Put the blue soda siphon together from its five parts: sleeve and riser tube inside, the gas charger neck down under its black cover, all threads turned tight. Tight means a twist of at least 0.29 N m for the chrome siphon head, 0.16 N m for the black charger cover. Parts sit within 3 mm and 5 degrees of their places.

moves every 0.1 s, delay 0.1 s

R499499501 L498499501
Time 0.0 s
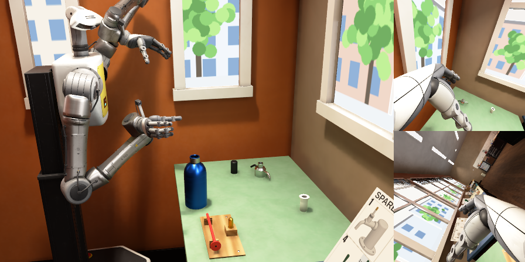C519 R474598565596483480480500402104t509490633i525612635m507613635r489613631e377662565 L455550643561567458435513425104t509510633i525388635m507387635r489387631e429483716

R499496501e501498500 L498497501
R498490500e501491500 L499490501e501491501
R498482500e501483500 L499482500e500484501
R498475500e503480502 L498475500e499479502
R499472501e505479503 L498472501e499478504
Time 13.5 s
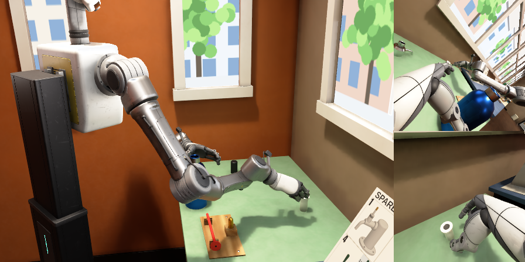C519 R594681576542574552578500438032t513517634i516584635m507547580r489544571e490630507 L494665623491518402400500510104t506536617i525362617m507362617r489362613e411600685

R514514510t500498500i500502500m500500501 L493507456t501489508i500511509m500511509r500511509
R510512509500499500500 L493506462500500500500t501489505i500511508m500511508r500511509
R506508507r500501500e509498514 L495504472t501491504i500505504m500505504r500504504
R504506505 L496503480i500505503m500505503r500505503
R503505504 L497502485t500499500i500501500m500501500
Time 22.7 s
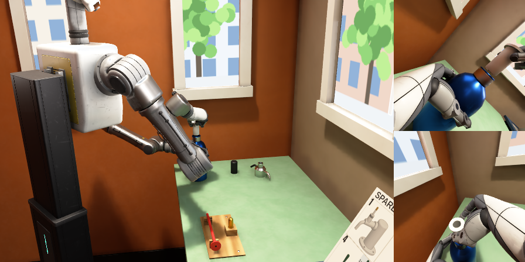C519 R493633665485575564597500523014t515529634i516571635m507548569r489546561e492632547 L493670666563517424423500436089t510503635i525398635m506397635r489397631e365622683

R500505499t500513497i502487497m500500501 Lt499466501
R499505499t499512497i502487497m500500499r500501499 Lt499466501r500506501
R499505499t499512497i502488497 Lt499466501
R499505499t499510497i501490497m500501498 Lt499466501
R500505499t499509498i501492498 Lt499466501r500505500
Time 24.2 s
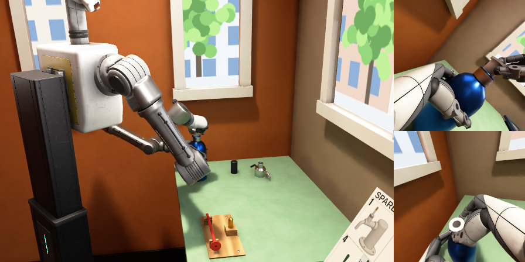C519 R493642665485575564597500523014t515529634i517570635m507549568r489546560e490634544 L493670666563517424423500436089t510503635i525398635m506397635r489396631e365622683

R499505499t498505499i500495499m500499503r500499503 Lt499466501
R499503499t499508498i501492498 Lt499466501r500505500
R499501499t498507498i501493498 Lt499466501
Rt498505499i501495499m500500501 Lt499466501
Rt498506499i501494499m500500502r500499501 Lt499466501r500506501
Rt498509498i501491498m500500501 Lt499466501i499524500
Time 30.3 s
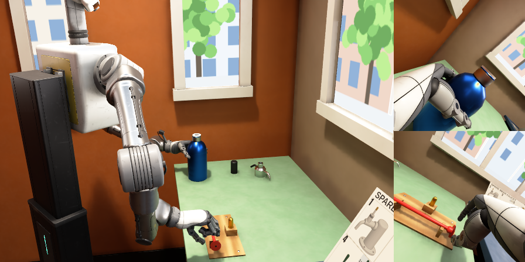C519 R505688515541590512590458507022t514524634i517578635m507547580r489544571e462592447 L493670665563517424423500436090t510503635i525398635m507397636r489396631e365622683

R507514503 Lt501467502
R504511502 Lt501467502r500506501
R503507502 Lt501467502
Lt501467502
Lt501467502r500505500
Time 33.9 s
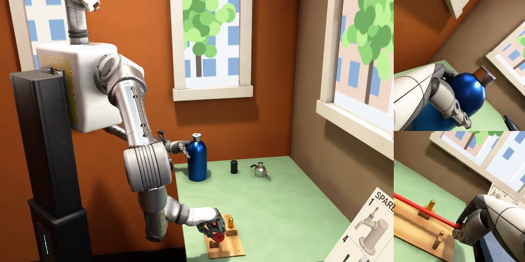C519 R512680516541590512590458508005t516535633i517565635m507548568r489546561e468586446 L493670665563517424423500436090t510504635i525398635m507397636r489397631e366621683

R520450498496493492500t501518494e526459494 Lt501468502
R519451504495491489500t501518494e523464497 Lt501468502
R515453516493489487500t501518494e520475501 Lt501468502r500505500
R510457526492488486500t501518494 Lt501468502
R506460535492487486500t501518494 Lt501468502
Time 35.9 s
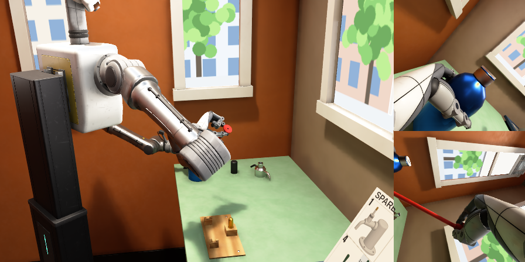C519 R522614590586539534497439579005t516535633i517565635m507549568r489546560e500592468 L493670665563517424423500436089t510503635i525398635m507398636r489397631e365622683

R495478548492486488500t502518494e529504534 Lt502468502r499506501
R495478548492487488500t502518494e529502536 Lt502468502
R494478548492487487500t502518494e528500537 Lt502468502
R493479548492486487500t502518494e529496539 Lt502468502r500505500
R492479548492486488500t502518494e529493540 Lt502468502
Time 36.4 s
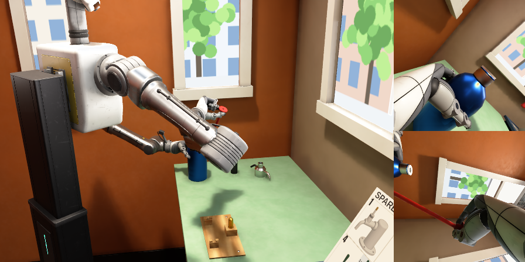C519 R519601617583523550462457582005t516535633i517565635m507549568r489546560e516595490 L493670665563517424423500436089t510504635i525398635m507398636r489397632e365622683

R491479548492487488500t502518494e529489543 Lt502468502
R490479548492487487500t502518494e528485544 Lt502468502
R488481548492487487500t502518494e527482546 Lt502468502r500506501
R486482547492487488500t502518494e526478547 Lt502468502m500513499
R481483546492487488500t502518494 Lt502468502
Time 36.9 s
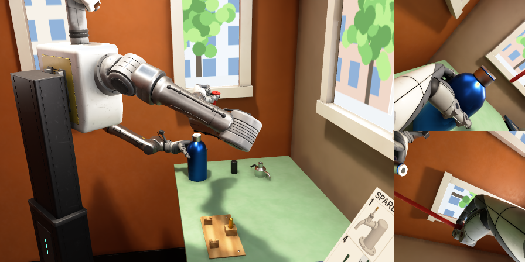C519 R514591640576513564439477576005t516535633i517565635m507549568r489546560e527590509 L493670665563517424423500436089t510503635i525398635m507398636r489397631e365622683

R473487543492488489500t502518494 Lt502468502r500505500
R466492539494490491500t502518494 Lt502468502
R462500534496493494500t502518494e505497551 Lt502468502
R465507526497496497500t502518494 Lt502468502
R474511517t502518494 Lt502468502r500506501
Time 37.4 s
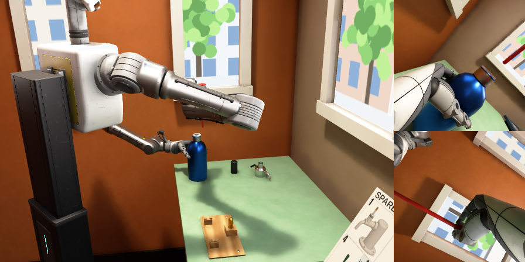C519 R497588662566508575425496566005t516535633i517565635m507549568r489546560e534583539 L493670666563517424423500436089t510503635i525398635m507398636r489397631e365621683

R484513509t502518494 Lt502468502
R491513504t502518494 Lt502468502
R496511501t502518494 Lt502468502r500505500
Rt502518494 Lt502468502
Rt502518494 Lt502468502
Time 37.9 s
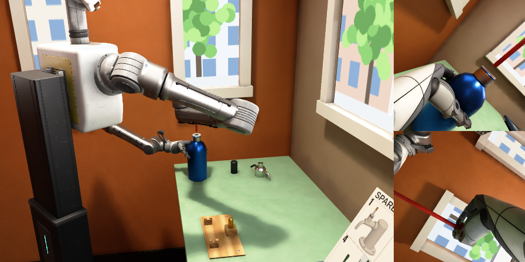C519 R492594665565508575425496566005t516535633i517565635m507549568r489546560e531589543 L493670666563517424423500436089t510503635i525398635m507398636r489397631e365621683

Rt502518494 Lt502468502
Rt502518494 Lt502468502r500506501
R499500499t502518494 Lt502468502
Rt502518494 Lt502469502
R499501499t502518494 Lt502469502r500505500
R499502498501500500500t502518494 Lt502469502
R499503498t502518494 Lt502468502
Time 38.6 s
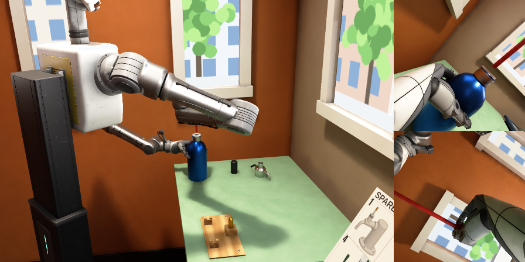C519 R492594664565508575425496566005t516535633i517565635m507549568r489546560e531590542 L493670666563517424423500436089t510504635i525399635m507398636r489397631e365621683

R499504498t502518494 Lt502468502r499506501
R499505499t502518494 Lt502468502
R499506499t502518494 Lt502469502
R499505499t502518494 Lt502469502r500505500
R499505500t502518494 Lt502469502
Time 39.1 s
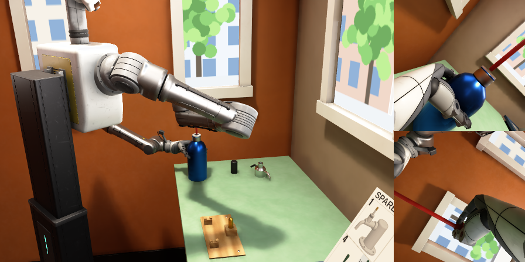C519 R492597664565508575425496566005t516535633i517565635m507549568r489546560e530593541 L493670666563517424423500436089t510504635i525399635m507398636r489397632e365621683

R499505500t502518494 Lt502468502
R499506499t502518494 Lt502468502
R499505499t502518494 Lt502468502r500506501
R499505499t502518494 Lt502469502
R499505500t502518494 Lt502469502
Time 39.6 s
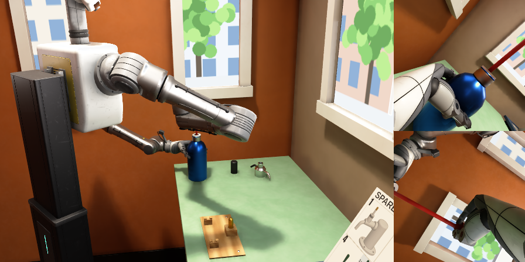C519 R492600664565508575425496566005t516535633i517565635m507549568r489546560e528595540 L493670666563517424423500436089t510504635i525399635m507398636r489397631e365621683

R499505500t502518494e500501500 Lt502469502r500505500
R499503499t502518494 Lt503468502
Rt502518494 Lt503468502
R499500499t502518494 Lt503469502m499513499
Rt502518494 Lt503469502r500506501
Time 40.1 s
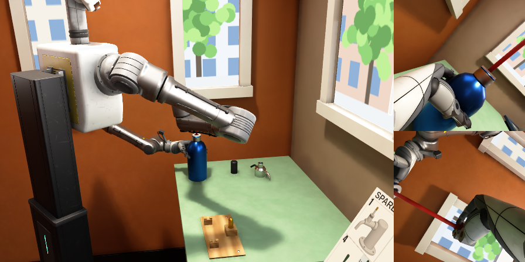C519 R492602664565508575425496566005t516535633i517565635m507549568r489546560e528595540 L493670666563517424423500436089t510504635i525399635m507398635r489397631e365621683

R499500500t502518494 Lt503469502
R499508499t502518494 Lt503468502
R499520499t502518494 Lt503468502r500505500
R499532499t502518494 Lt503468502
R499539499t502518494e486523492 Lt503469502
R499542499t502518494 Lt503469502
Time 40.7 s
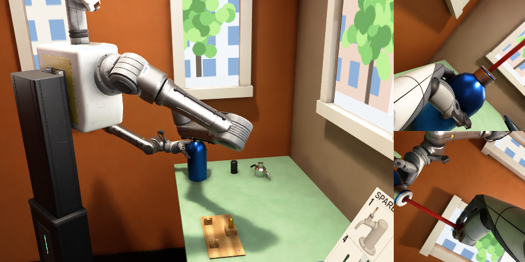C519 R492614664565508575425496566005t516535633i517565635m507549568r489546560e523603537 L493670666563517424423500436089t510504635i525399635m507398635r489397631e365622683

R499544500t502518494 Lt503468502
R499543500t502518494 Lt503468502r500506501
R499541499t502518494e485519496 Lt503468502
R499534499t502518494 Lt503468502
R499526499t502518494 Lt503468502r500505500
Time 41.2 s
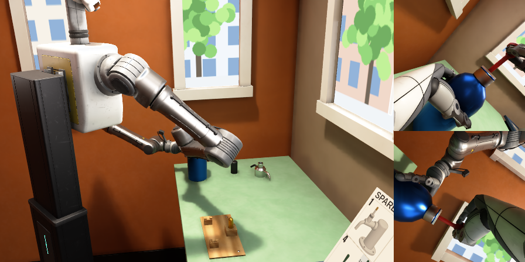C519 R492635664566507575425496566005t516535633i517565635m507549568r489546560e515615534 L493670666563517424423500436089t510504635i525399635m507398635r489397632e365622683

R499517499t502518494 Lt503469502
R499511499t502518494 Lt503469502
R500509500t502518494 Lt503468502
R499508500t502518494 Lt503468502
R499506499t502518494 Lt503468502
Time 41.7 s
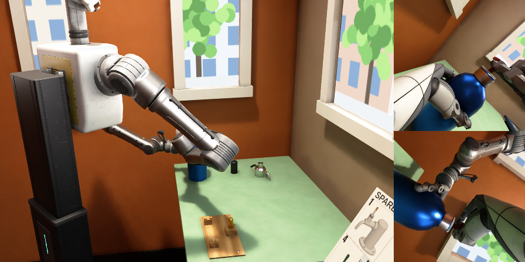C519 R492643664565508575425496566005t516535633i517565635m507549568r489546560e513617534 L493670666563517424423500436089t510504635i525399635m507398635r489397631e365622683

R499502499t502518494 Lt503469502r500506501
Rt502518494 Lt503468502
Rt502518494 Lt503468502
Rt501516495i502485494 Lt503468502r500505500
Rt501507498i501494498 Lt503469502
Rt500499500i501500500 Lt503469502
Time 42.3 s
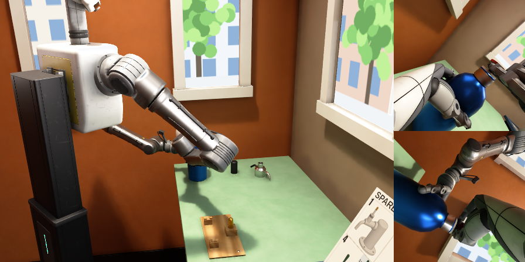C519 R492643664565508575425496566005t516535633i517565634m507549568r489546560e512617534 L493670666563517424423500436089t510504635i525399635m507398635r489397632e365622683

Ri500501500 Lt503468502
Rt500499500 Lt503468502
Ri500501500 Lt503468502
Rt500498500i500502500 Lt503468502
Rt499494500i500507500m500500502r500499502 Lt503468502
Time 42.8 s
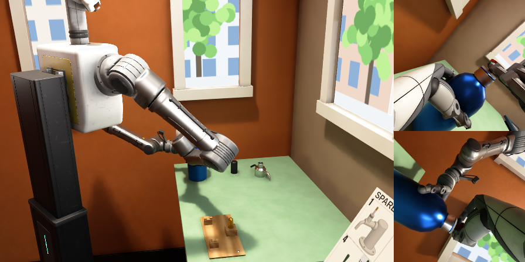C519 R492643664565508575425496566008t516533633i517567635m507549568r489546560e512617534 L493670666563517424423500436089t510504635i525399635m507398635r489397631e365622683

Rt498490500i499511500m500499505r500499506 Lt503469502
Rt498489501i499512501m500499506r500499506 Lt503469502
Rm500500506r500499506 Lt503468502
Rm500500506r500499505 Lt503468502
Rm500500506r500499504 Lt503468502r499506501
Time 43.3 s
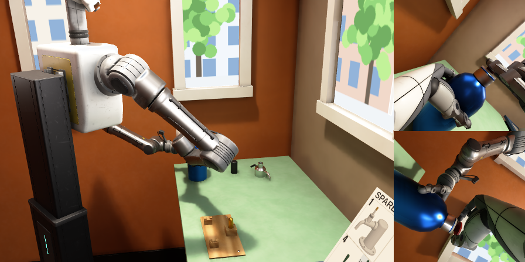C519 R492643664565508575425496566027t514521634i516581636m507548575r489544568e512617534 L493670666563517424423500436089t510504635i525399635m507398635r489397631e365622683

Ri500501500m500499504 Lt503469502
Lt503469502
Rm500500501r500500501 Lt503469502r500505500
R499499499 Lt503468502
R495498495 Lt503468503
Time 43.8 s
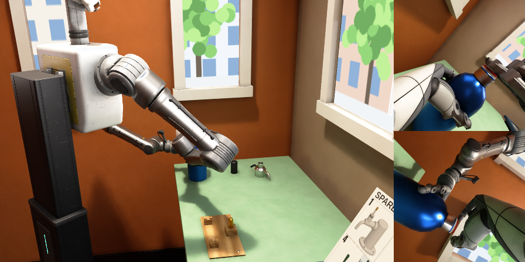C519 R492643664565508575425496566028t514520634i516582636m507547580r489544571e512617534 L493670666563517424423500436089t510504635i525399635m507398635r489397631e365622683

R491496490 Lt503468503
R489492483 Lt503468503
R492488478500500501500 Lt503469503m499512500
R507489483499504505500e504493485 Lt503469503
R524492493499508511500e505493493 Lt503469503
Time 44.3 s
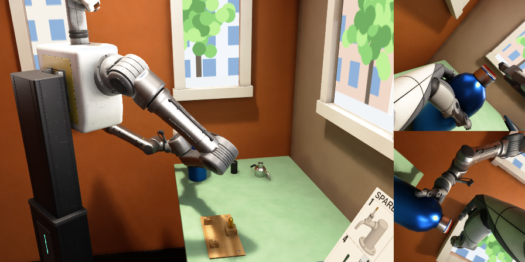C519 R488640657565509575425495566028t514520634i516582636m507547580r489544571e513616527 L493670666563517424423500436090t510505635i525399635m506398636r489397631e365622683

R532495500498510514500 Lt503468502i498525500
R530496502498511515500 Lt503469502m500512499
R527496502498512516500 Lt503469502
R526497503498512516500 Lt503468502r500506501
R526498503498512516500 Lt503468503
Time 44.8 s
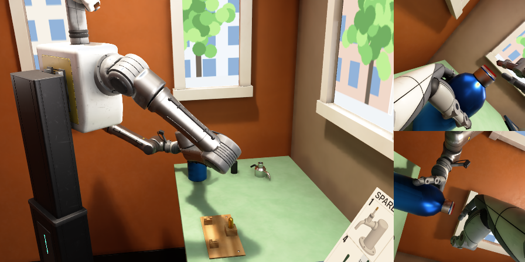C519 R504639656573531561442480579028t514520634i516582636m507547580r489544571e514615527 L493670665563517424423500436089t510504634i525399635m507398636r489397631e365622683

R527499503498512515500e506494509 Lt503468503
R527499503498512516500 Lt504468503r500505500
R527500503498511516500 Lt504469503r500504500
R527501503498511516500 Lt504469503
R528501503498512515500
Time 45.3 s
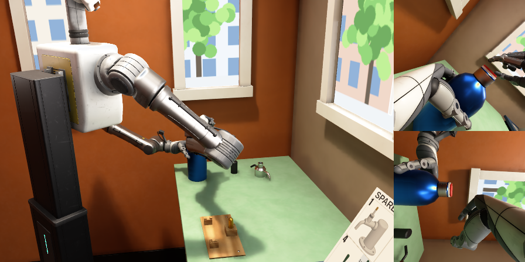C519 R519640658572554545466471589028t514520634i516582636m507547580r489544571e517612531 L493670665563517424423500436090t509505634i525399635m507398636r489397631e365621683

R527502503497512515500
R527502503497511516500
R527503503498511516500
R527503503498511515500e509489513
R527503503498512515500
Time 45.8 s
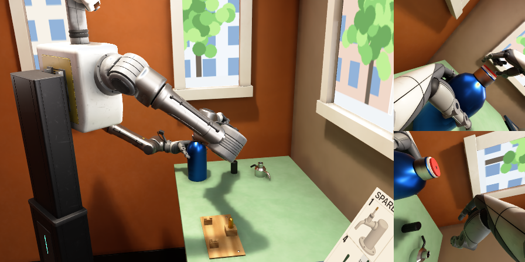C519 R533643660560575528494469595028t514520634i516582636m507547580r489544571e520608536 L493670665563517424423500436090t509505634i525399635m507398636r489397631e365622683

R528504503498512516500
R528505503498511516500
R528504502498511516500
R528505502497511516500
R528507502497512516500
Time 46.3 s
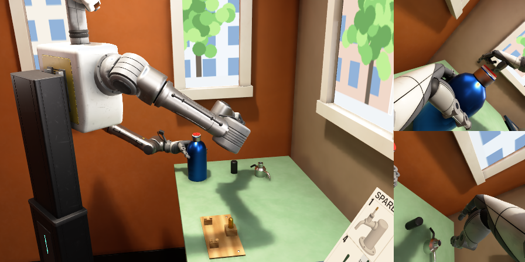C519 R546646661543589515519475595028t514520634i516582636m507547580r489544571e523603541 L493670666563517424423500436090t509505634i525399635m507398636r489397631e365622683

R527508503498512515500
R526509503498511515500
R526510502498511515500
R526512502498511515500
R526519501498511514500
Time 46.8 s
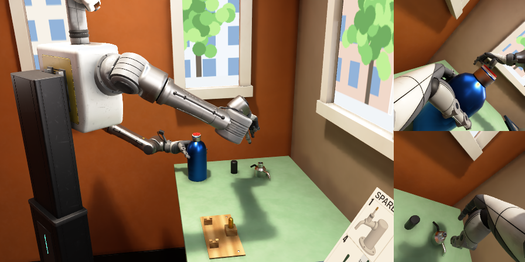C519 R559652662517598504543489590028t514520634i516582636m507547580r489544571e526598550 L493670666563517424423500436090t509505634i525399635m507398636r489397631e365622683

R526525502498509512500
R520529501499506508500e494499526
R512528500500503503500
R505519499
hold
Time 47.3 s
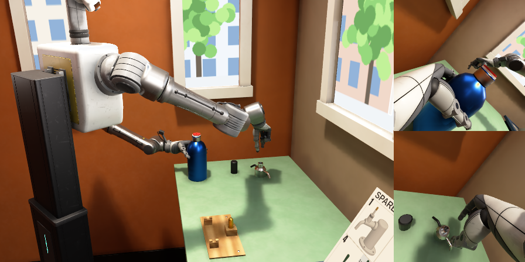C519 R570665663499600500556501583028t514520634i516582636m507547580r489544571e524597561 L493670666563517424423500436090t509505634i525399635m507398636r489397631e365622683

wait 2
Lt504468503r500505500
hold
Rt500499500i500501500
Rt499494501i501507501m499500509
Rt497484501i504517501m498507529
